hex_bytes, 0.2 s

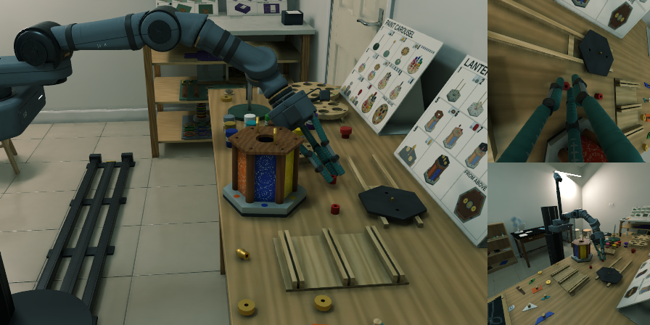R 209 505 1000, 57 74 -36, 63 -67 -39, 20. Base. Camera 1360, 0 43 90, 100 0 0

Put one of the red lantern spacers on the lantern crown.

8249026C879B77E8ADDEF800800800
